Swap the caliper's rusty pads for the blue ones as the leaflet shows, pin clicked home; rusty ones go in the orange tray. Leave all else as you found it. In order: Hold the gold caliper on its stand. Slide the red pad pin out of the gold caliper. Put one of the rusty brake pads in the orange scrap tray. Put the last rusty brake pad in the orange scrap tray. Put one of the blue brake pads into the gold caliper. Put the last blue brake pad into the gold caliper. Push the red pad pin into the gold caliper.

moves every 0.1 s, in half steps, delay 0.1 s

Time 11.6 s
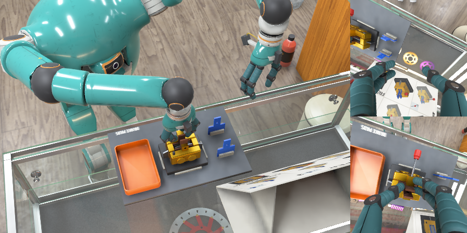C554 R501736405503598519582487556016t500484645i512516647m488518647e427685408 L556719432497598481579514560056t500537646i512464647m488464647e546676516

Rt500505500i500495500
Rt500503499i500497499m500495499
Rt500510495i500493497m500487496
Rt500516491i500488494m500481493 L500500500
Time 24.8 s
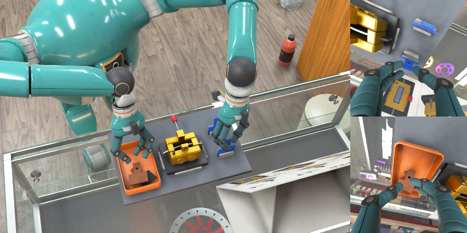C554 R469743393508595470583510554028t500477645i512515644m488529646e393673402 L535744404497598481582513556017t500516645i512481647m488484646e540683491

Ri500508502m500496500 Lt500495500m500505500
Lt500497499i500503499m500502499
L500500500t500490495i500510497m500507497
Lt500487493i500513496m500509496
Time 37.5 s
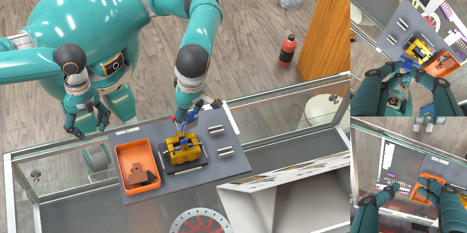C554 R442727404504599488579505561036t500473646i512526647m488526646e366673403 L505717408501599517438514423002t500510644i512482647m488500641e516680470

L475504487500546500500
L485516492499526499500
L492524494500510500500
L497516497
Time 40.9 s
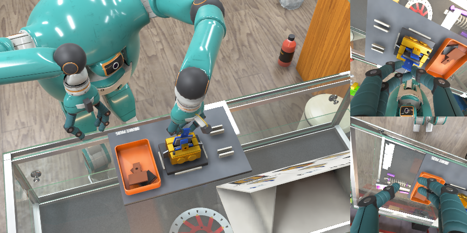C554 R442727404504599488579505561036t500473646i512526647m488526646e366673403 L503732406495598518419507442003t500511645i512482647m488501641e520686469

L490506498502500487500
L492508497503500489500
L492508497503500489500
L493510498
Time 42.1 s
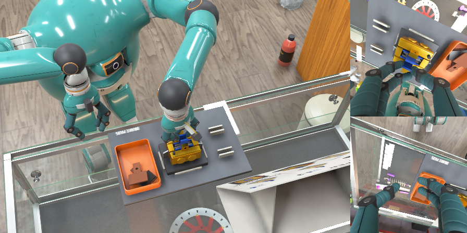C554 R442727404504599488579505561036t500473646i512526647m488526646e366673403 L501738406507598521421518442003t500511645i512482647m488501641e516687466

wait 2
L500500500t500487495i500523490
Lt500494498i500511496
Lt500501500i500499500m500499500
L500498500t500502500i500498500m500498500
L500484503t500503500i500497500m500496501
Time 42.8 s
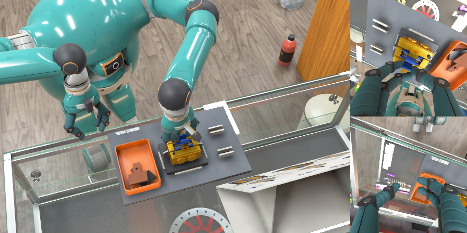C554 R442727404504599488579505561036t500473646i512526647m488526646e366673403 L500738406507598521421518442005t500513645i512481648m488501641e516687466

L497470508497500500500t500503500i500497500m500495501
L493476531490498501500t500510500i500492499m500484503e530466540
L486494556483494505500t500512500i500492499m500480504e563462567
L482506573480494507500i500496499m500481504e576470582
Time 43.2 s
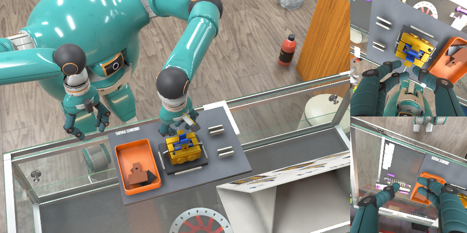C554 R441727403504599488579504561036t500473646i512526647m488526646e366673403 L499734410506599516421515440019t500519645i512476647m488491643e519683470

L480508577478494509500t500506500m500487503e570476585
L484512560484494506500
L488512540488496505500m500496501
L493510522m500498500
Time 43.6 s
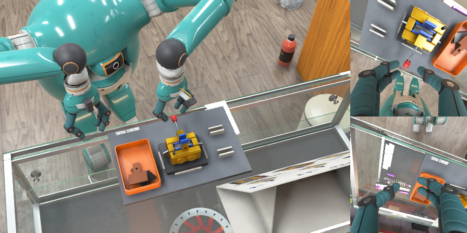C554 R442727404504599488579505561036t500473646i512526647m488526646e366673403 L496736424501600502423502436036t500527645i512473646m488475647e533678487

L498504507499500501500
hold
L500500500
hold
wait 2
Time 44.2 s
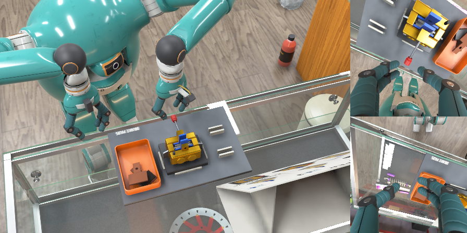C554 R442727404504599488579505561036t500473646i512526647m488526646e366673403 L495737426500600500423500436037t500528645i512473646m488474646e535678490

L499514499t500495500i500505500m500505500
L499528499
L500532500t500495500
L500526500t500495500i500505500m500505500
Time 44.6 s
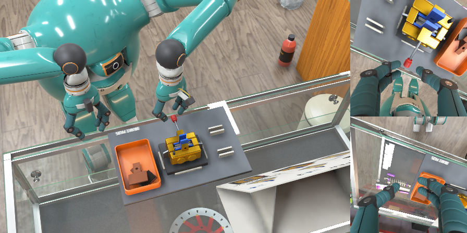C554 R442727404504599488579505561036t500473646i512526647m488526646e366673403 L495740425500600500423500436029t500524645i512477646m488478646e536679489

L500514500t500495500i500505500m500505500
Lt500495500m500505500
Lt500495500i500505500m500505500
Lt500495500i500505500m500505500
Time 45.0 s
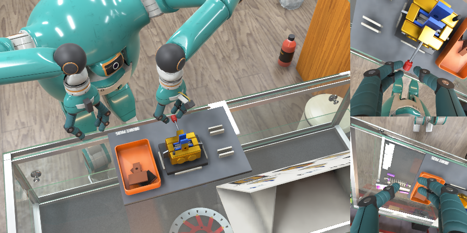C554 R442727404504599488579505561036t500473646i512526647m488526646e366673403 L495743425500600500423500436019t500518645i512482646m488483646e536680489

Lt500495500i500505500m500505500
Lt500495500i500505500m500505500
Lt500495500i500502500m500505500
Lt500501500i500500499m500505500
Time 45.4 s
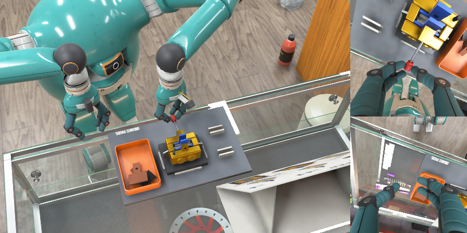C554 R442727404504599488579505561036t500473646i512526647m488526646e366673403 L495743425500600500423500436009t500513646i512485647m488488647e536680489

Li500500499m500505500
Lm500505500
Lt500494498i500504499m500502499
Lt500485494i500510497m500508496
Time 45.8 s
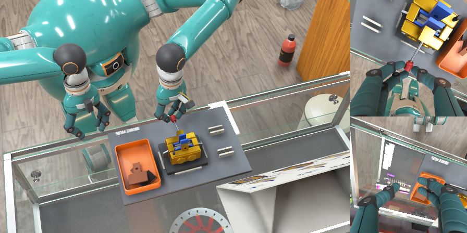C554 R442727404504599488579505561036t500473646i512526647m488526646e366673403 L495743425500600500423500436008t500514646i512485646m488494647e536680489

Lt500478489i500517493m500513492
Lt500479489i500520492m500513493
Li500522491
Lt500484492i500523490
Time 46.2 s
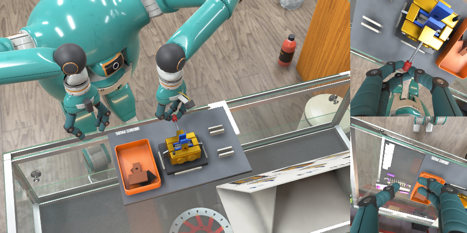C554 R442727404504599488579505561036t500473646i512526647m488526646e366673403 L495743425500600500423500436000t500507643i512483647m488501642e536680489

Li500524489
hold
hold
L499496499
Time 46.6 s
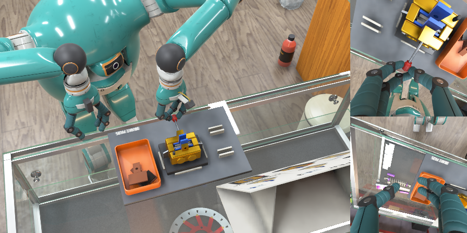C554 R442727404504599488579505561036t500473646i512526647m488526646e366673403 L495743425500600500423500436000t500507643i512484647m488501642e536680489

L499492499
L499490493
L502492487
L504496486
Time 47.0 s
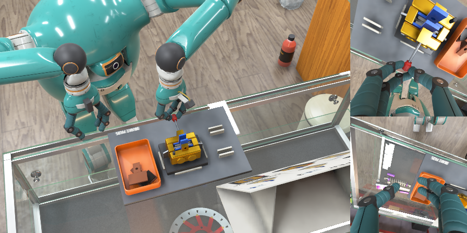C554 R442727404504599488579505561036t500473646i512526647m488526646e366673403 L495742424500600500424500436000t500507644i512484647m488501642e536680489

L502498487
L502498490
L502498490
L502500490
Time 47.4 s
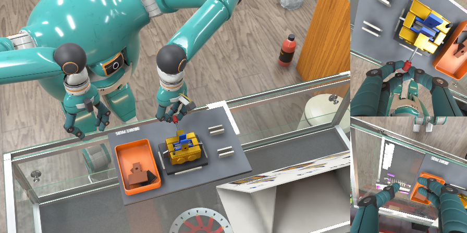C554 R442727404504599488579505561036t500473646i512526647m488526646e366673403 L495741423500600500424500436000t500507643i512483647m488501642e535680487

Lt500485493i500525488
L500500497500502500500
hold
hold
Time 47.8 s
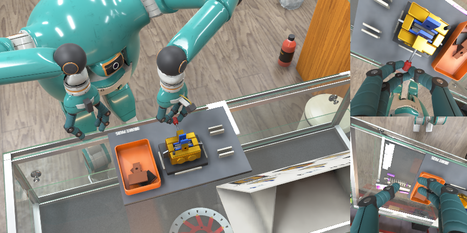C554 R442727404504599488579505561036t500473646i512526647m488526646e366673403 L496741422500600500423500436000t500507644i512484647m488501642e535680486

hold
L500500497
L502500496
L502500493
L502500490
L505500488i500526487m500508496
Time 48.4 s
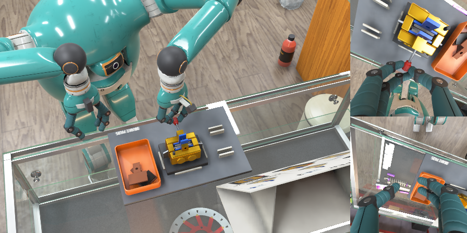C554 R442727404504599488579505561036t500473646i512526647m488526646e366673403 L496741421500600501423500436000t500507644i512483647m488501642e535681486

L505500485
L504500483
L505500482
L507500481
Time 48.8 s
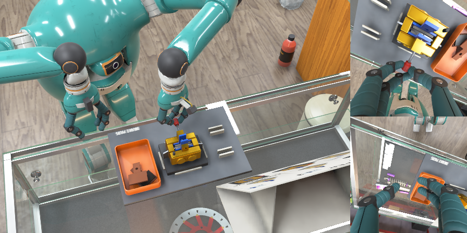C554 R441727404504599487579505561036t500473646i512526647m488526646e366673403 L496741420500600501423501436000t500507644i512483647m488501643e534681485

L507500481
L505500482
L505500482
L505500482
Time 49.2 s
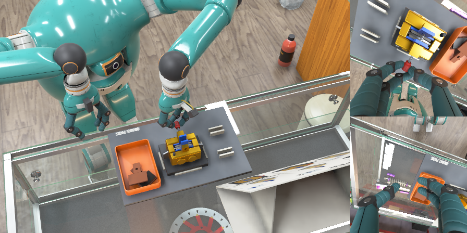C554 R442727404504599488579505561036t500473646i512526647m488526646e366673403 L497741418500600501423500436000t500507644i512483647m488501643e533682483

L505500482
L505500482t500486493i500527486
L505500485
L504500486
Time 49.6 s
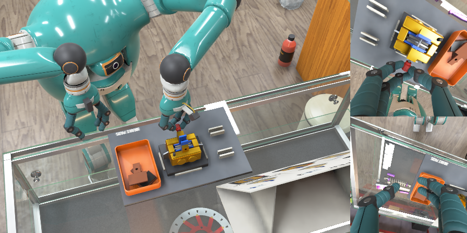C554 R442727404504599488579505561036t500473646i512526647m488526646e366673403 L497741415500600501423500436000t500507644i512483647m488501643e532682482

L504500486
hold
L503500492499500499500
hold
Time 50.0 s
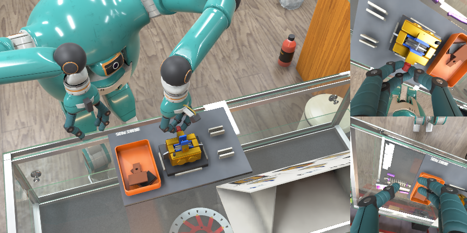C554 R442727404504599488579505561036t500473646i512526647m488526646e366673403 L498741414500600501423500436000t500507644i512484647m488501643e532683481

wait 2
L502502490
L503502489
L503500489
hold
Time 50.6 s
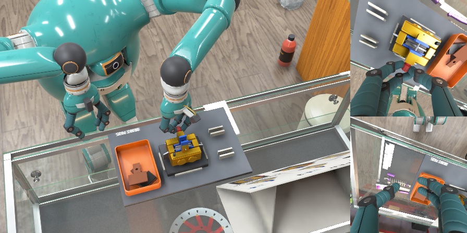C554 R442727404504599487579505561036t500473646i512526647m488526646e366673403 L498741413500600501423501436000t500507644i512483647m488501643e531683480

Lt500487494i500528486
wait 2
L502502496
L500502500
L498502504
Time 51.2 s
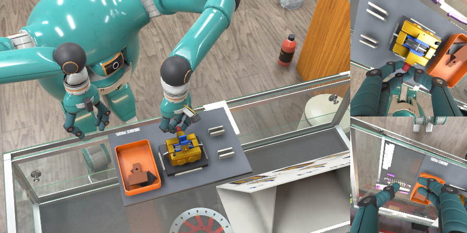C554 R441727404504599488579505561036t500473646i512526647m488526646e366673403 L498741413500600501423501436000t500507644i512484647m488501643e531683481

L498502507
hold
hold
Lt500488495i500521490m500506497
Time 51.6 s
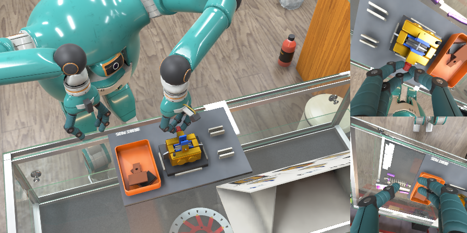C554 R442727403504599488579505561036t500473646i512526647m488526646e366673403 L498741414501600500423500436000t500508645i512485647m488502642e532682482

L499500501t500496498i500507497m500502499e497496500
Lt500501500i500499500m500499500e494492500
L499498501t500502500i500498500m500498500
L499484501t500503500i500497500m500497500
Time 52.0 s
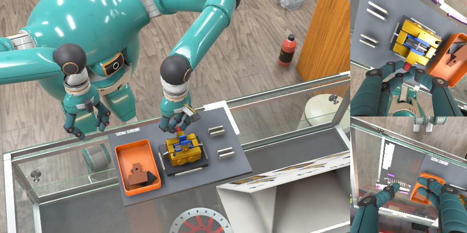C554 R442727404504599488579505561036t500473646i512526647m488526646e366673403 L498741414500600500423500436001t500510645i512483647m488501643e532682482

L500466503t500504500i500496500m500496500
L501454507t500513500i500489499m500481502
L502452514t500520500i500482499m500474503
L504446529t500519500i500485500m500473503
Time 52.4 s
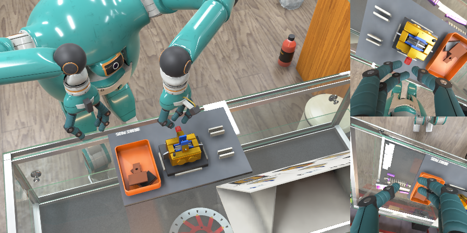C554 R442727404504599488579505561036t500473646i512526647m488526646e366673403 L498734415500600500423500436018t500518645i512476647m488491644e531679483

L506442543i500493500m500482502
L507442550i500499500m500490501
L507448547i500502500
L505460536
